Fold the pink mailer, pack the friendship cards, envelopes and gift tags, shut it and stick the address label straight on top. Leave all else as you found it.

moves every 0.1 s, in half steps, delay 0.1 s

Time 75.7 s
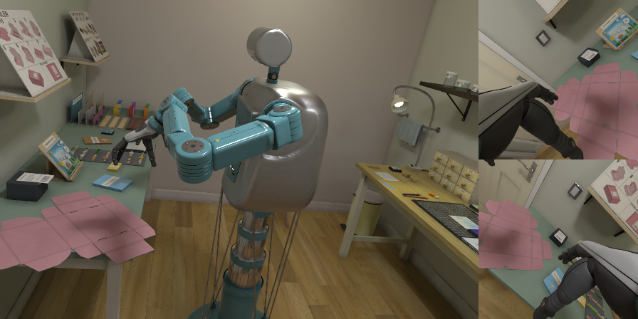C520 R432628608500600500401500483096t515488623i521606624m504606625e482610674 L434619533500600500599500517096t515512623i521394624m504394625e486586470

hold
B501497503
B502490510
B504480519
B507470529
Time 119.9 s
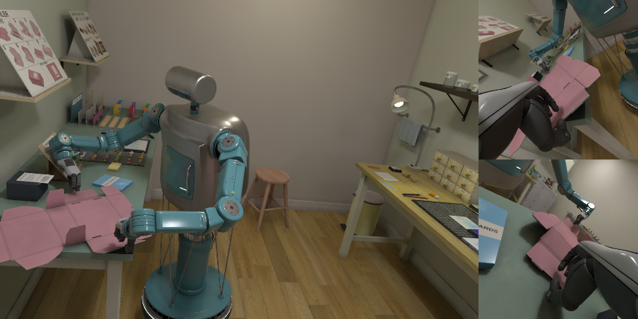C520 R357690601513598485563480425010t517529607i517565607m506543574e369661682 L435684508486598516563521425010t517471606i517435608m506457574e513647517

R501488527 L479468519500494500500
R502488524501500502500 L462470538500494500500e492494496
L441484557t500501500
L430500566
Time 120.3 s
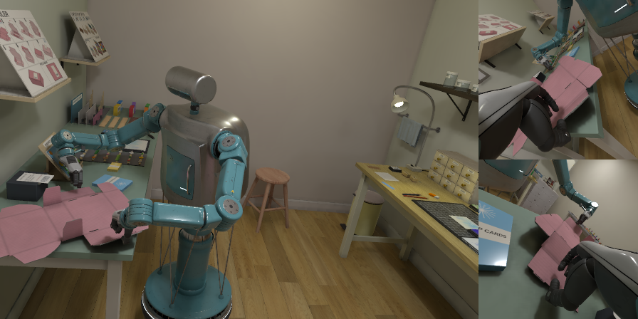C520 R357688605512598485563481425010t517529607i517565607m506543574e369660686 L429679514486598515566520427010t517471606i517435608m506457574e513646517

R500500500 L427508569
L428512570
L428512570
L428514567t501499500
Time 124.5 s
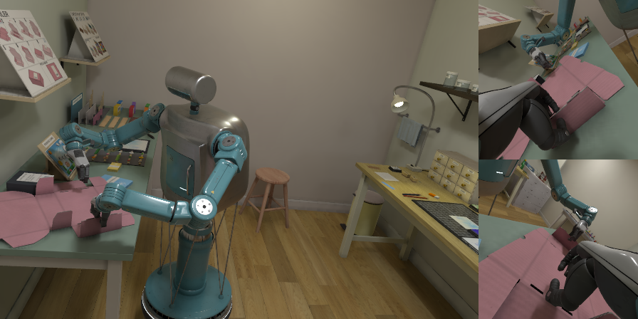C520 R368677595511598485558482420010t517529607i517565607m506543574e368659682 L405683537487598515564520426005t517468606i518439608m506457574e493651523

L505506496i501505500
R500500497 L506506495499502498500i501505500
R507502487500502500500 L508504488497502500500i500505500
R513504474500504500500 L512502480497504500500i500505500
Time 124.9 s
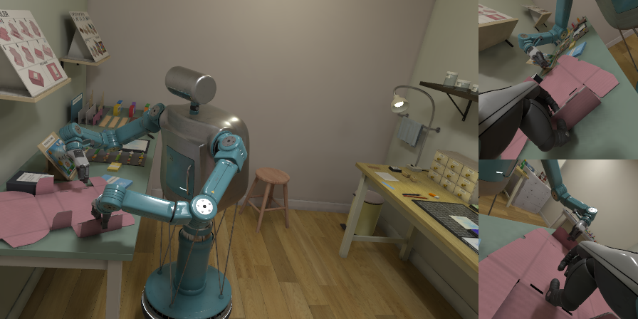C520 R368677594511598485558482420010t517529607i517565607m506543574e368659682 L407684535489598514563518424005t517470606i519444608m506457574e493651522

R520504464500504500500 L516500472500504500500t501494498i501504497m500500499
R522504457500506500500 L518500468500506500500t501486495i502510493m500500497
R528506458500506500500 L520500464500506500500t502480490i503515488m500500497e504484492
R533506461500506500500 L520500461500506500500t502482490i503516489m500500497e503482490
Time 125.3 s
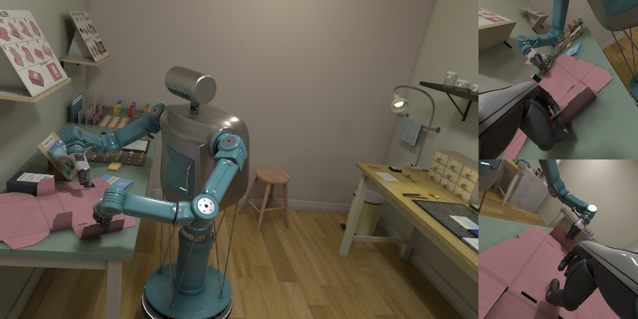C520 R372678586510598485555482418010t517529607i517565607m506543574e368661676 L410684529489598514560518422000t518465605i520449606m506457572e494650521

R535506464498508501500 L523502458499508498500t502482490i503517488m500500497
R539508466497508500500 L525502457499508498500m500500497
R538508467499508498500 L525504457500508500500i504518487m500500497
R539508466500508500500 L523504456500508500500m500500497
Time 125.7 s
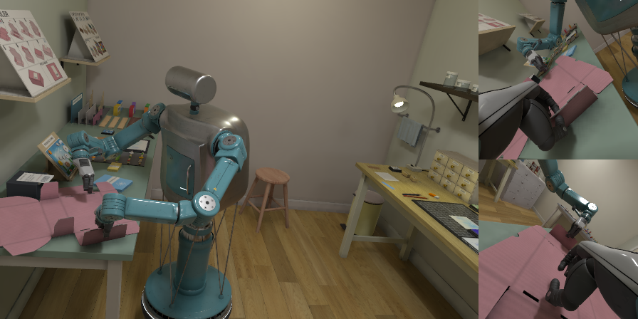C520 R380679579510598484550481416010t517529607i517565607m506543574e370664671 L414683521490598514556518419000t518463606i520449607m506456569e494647520

R539506466500508500500 L523504456499508498500
R538508467500508500500 L523504456499506498500i504518486m500500497
R538508467500506500500 L523504458499506498500
R536506469500506500500 L522504460499506498500
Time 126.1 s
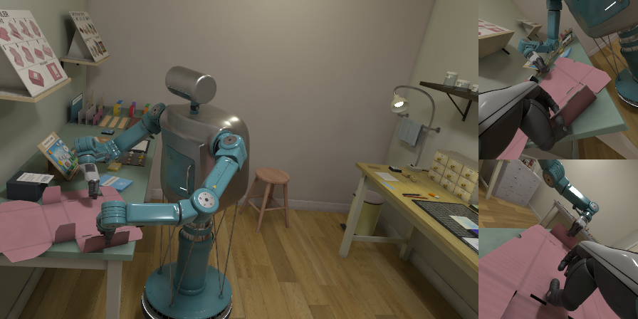C520 R387681572509598484545482413010t517529607i517565607m506543574e373666665 L419683512490598515551518416000t518463606i519449607m506456565e493644519

R523504481 L514504473499504498500m500499498
R508502494
hold
hold
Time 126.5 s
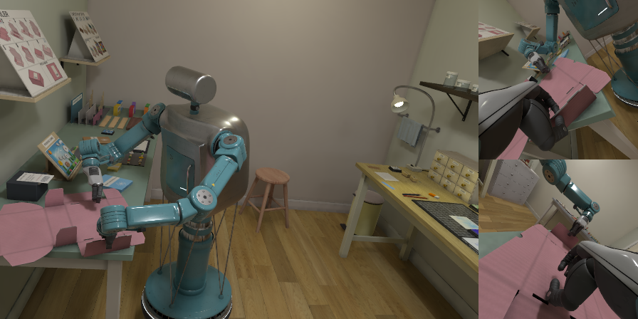C520 R391682568508598484543482412010t517529607i517565607m506543574e375668661 L421683507490598516549518415000t518463606i519449607m506455563e491641519

R506516488497494500500
R513530477497490500500
R512536480499490498500
R507532487499494498500 L500504500500496500500
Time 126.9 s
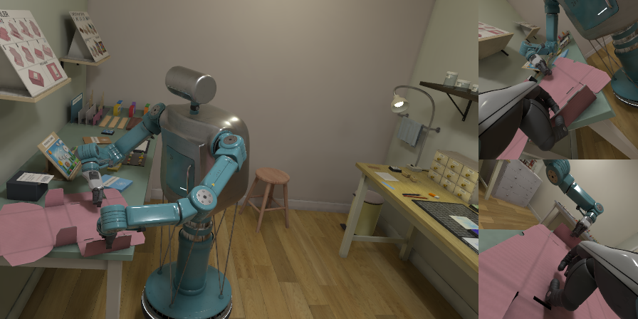C520 R393686565509598483547480414010t517529607i517565607m506543574e376669660 L421683507491598515549518415000t518463606i519449607m506455563e491641519

R502530493t500500499 L501504502500494500500
R500530497 L501504502502492499500
R500530500 L502506503502492499500
R500528500 L501502504500492500500
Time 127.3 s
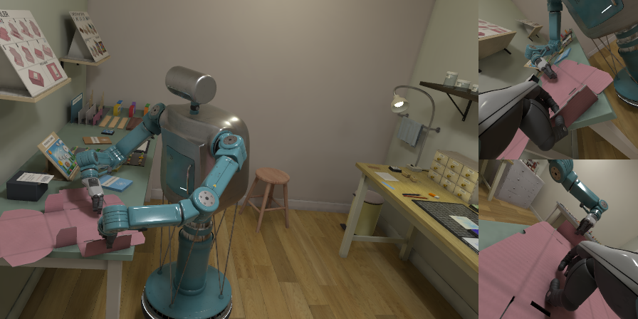C520 R394692564510598483549480415010t517529606i517565607m506543574e378670659 L421683508490598516553519417000t518463606i520449607m506455563e493642518

R500518500 L494482512498496497500
L485460522492498493500
Rt500499501 L477446529488500492500
L475444533488500492500
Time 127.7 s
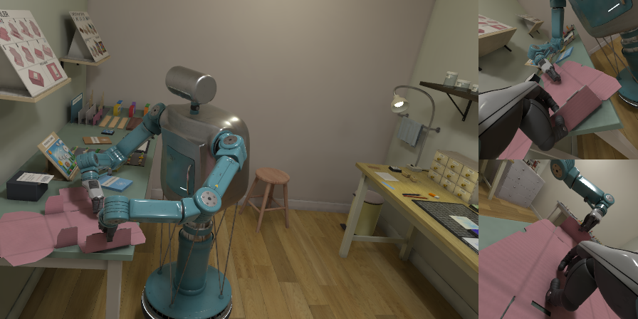C520 R394693564510598483549480415010t517530605i517565607m506543574e379671660 L420678511492599512555514418000t517463606i519450608m506455563e494642518

L472448538488500492500
L468456543485500491500t503482488i505518484e479474496
Rt500498502 L466470547485500491500e474476500
L466482547487500490500
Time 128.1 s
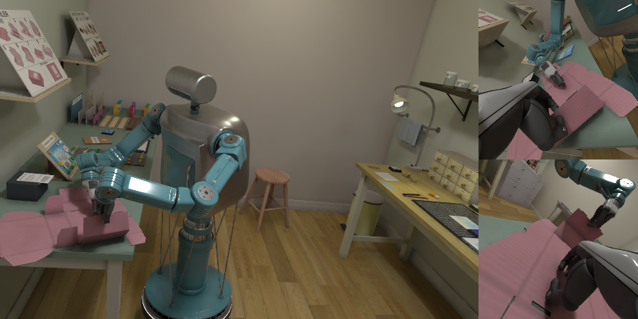C520 R394693564509598483549481415010t517530605i517565607m506543574e378671660 L415668519499600501556501417000t517463606i519449608m506455563e491637517

Rt500498502 L465488549487502490500
L467490545488502492500
Rt500498502 L480496529493500495500
L493500511
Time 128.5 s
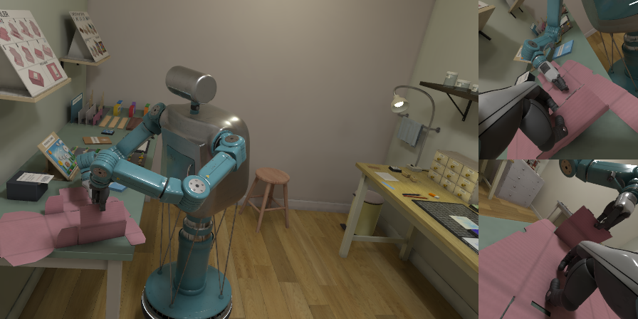C520 R394693564510598483549480415010t517529606i517565607m506543574e379671660 L408665528505599491556489418000t517463605i519449608m506455563e484634519

hold
hold
Rt500498503 L508504488508502504500t501491495i502510492
L517506476513502507500t500500499i500501500
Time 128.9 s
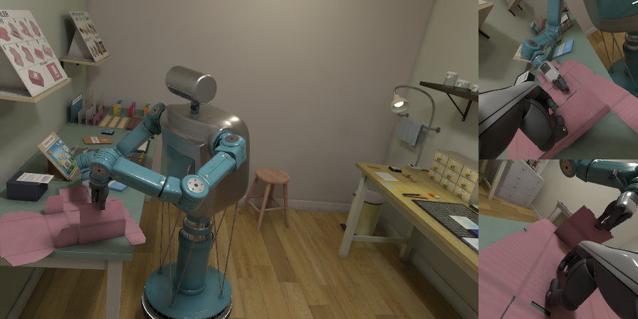C520 R394693564510598483549480415010t518529606i517565607m506543574e379671660 L408665528505599491556489418000t517463605i519449608m506455563e483633519

L522510467515502509500t500501500i500499500
Rt500497502 L521510468513500510500t500502500i499498500
L516504475509500508500t500502500i500498500
L511502481505500503500t500503500i500498500
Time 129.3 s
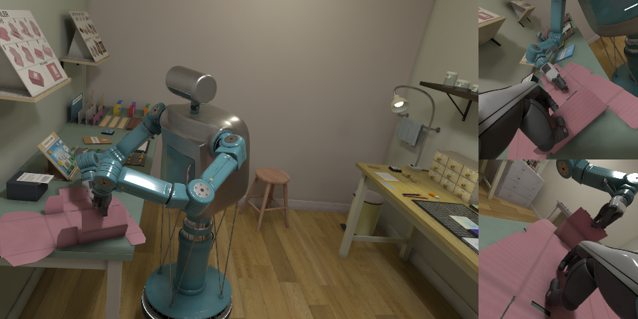C520 R394693564510598483549480415010t517530606i517565607m506543574e379671660 L412667522499600501556501417000t517465606i519447609m506455563e488636518

L507502487504500502500t500508501i499489500m500501504
Rt500497503 L507496489504500502500t499512501i498484499m500502507
L505472493511500507500t498514502i498482499m500502507
L502452499516500510500t499510500i498487499m500500506
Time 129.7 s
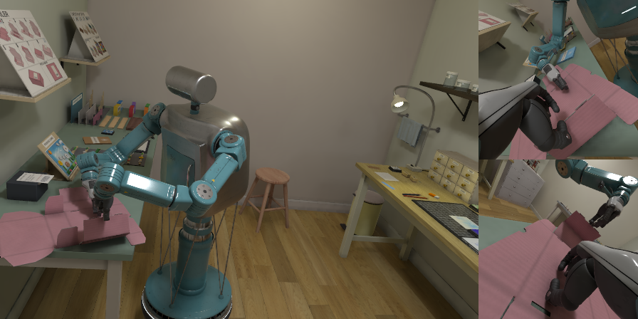C520 R394693564510598483549480415010t517529606i517565607m506543574e379671660 L414665520497600504556505417015t517476607i518435608m506457568e490637517

Rt500496503 L500462500512500508500t499505500m500499505
L499486498505500503500t500500499
hold
hold
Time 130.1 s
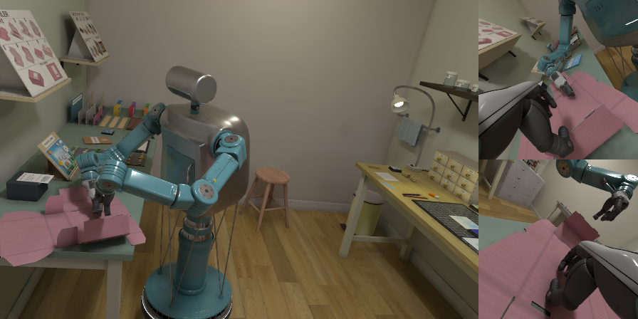C520 R394693564510598483549480415010t517529606i517565607m506543574e379671660 L414659520492599511556514418026t516482607i516425608m506456574e491635517

hold
Rt500496502 L500500500
L483504514t501495500i501506500
L452510536501496502500t502490500i501510500
L431522555503494500500t501495499i501505499m500500499
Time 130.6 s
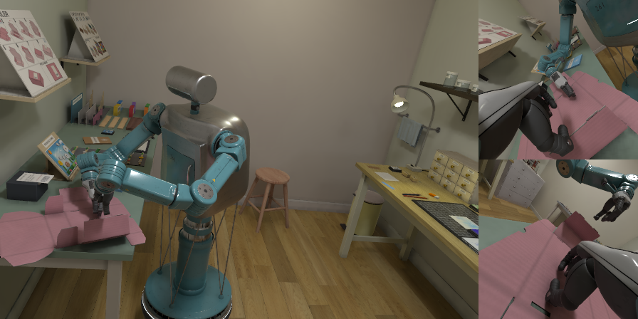C520 R394693564510598483549480415010t517529606i517565607m506543574e379671660 L411659522492599511556514418022t516479606i517428608m506456574e490636517

L429534559503494500500t500502500i500501500m500500501e459514520
L442552552501494502500t500499500i500503500
L457570542t500499501m500500501
L469586535t500497500
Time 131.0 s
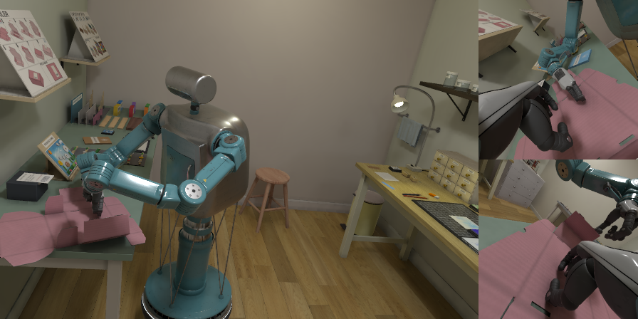C520 R394693564510598483549480415010t517529606i517565607m506543574e378671660 L398668534491599513559515421016t517475606i517433607m506456575e482639521

L474592531t500498499i500502499
L480586526t501491496i502509496m500500497
L487572518t501499500i500500501m499500500
L492558509t500498500i500502500m499500500
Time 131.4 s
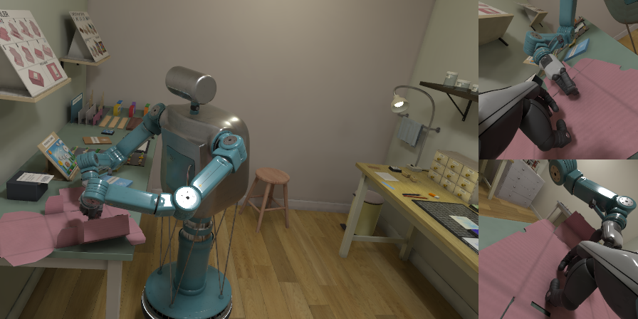C520 R394693564510598483549480415010t517529606i517565607m506543574e378671660 L394686541491599513559516421007t517470604i519439605m506456573e479647527

L495548504t500502502i499495502m500500501
R489498509500494500500 L498536501
R473468521503488500500
R452450539502488499500
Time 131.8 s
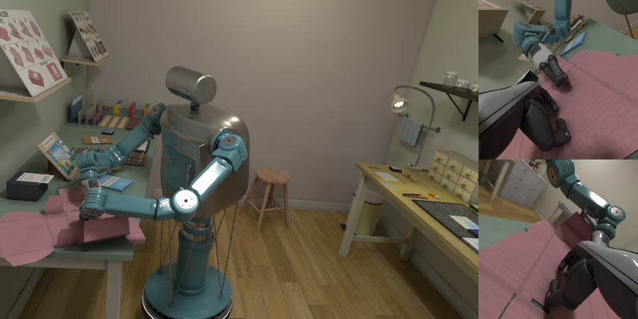C520 R392692565509598484551481416012t517527608i517565607m506543574e378671660 L393694542490599513559516421009t518470605i518435607m506456574e478651530

R436458554t500501499 L500508500
R426474564500498500500t500503498 Lt500502502
R423480567
R424484571 Lt499502502
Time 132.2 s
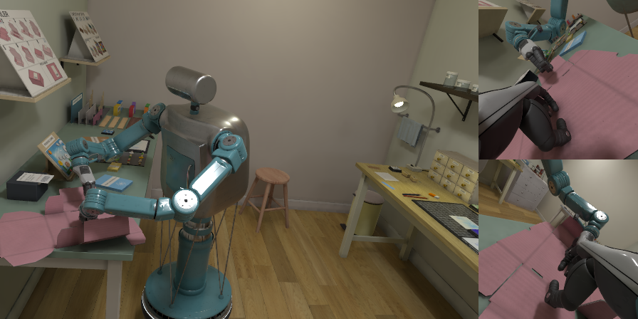C520 R379684577510598484555481418012t517528607i517565607m506543574e371665667 L393694542490599512559515421009t518470605i518435608m506456574e478651530

R426490574
R430494576 Lt499502502
R434500578
R445512569
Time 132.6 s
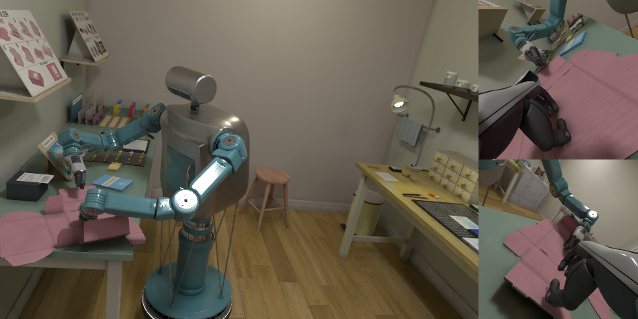C520 R364682594510598484555481418011t517529606i517565607m506543574e368660681 L393694542490599512559515421010t518470606i518435608m506456574e478651530

R462530551 Lt499503503
R478532530
R490518513
hold
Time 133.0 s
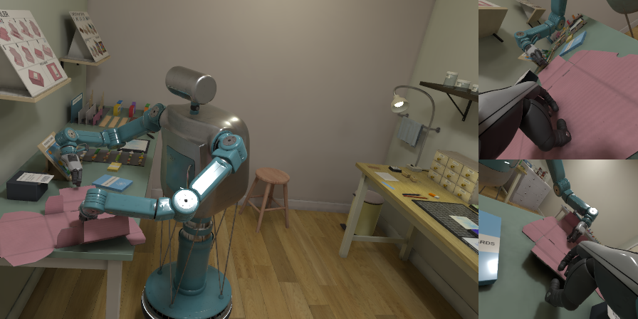C520 R357687604510598484555481418011t517529606i517565607m506543574e369658690 L393694542490599512559515421010t518471606i518435608m506456574e478651530

hold
R500502497
Lt499503503
R499502496
R499502496
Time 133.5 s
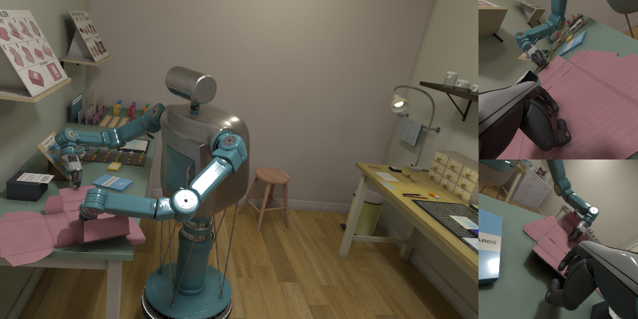C520 R357687603510598485555481418011t517529606i517565607m506543574e369658690 L393694542490599512559515421010t518471606i518435608m506456574e478651530

Lt499504502
hold
hold
R502502496499500498500t499494500i499506500
R505502491498500497500t499490500i499510500
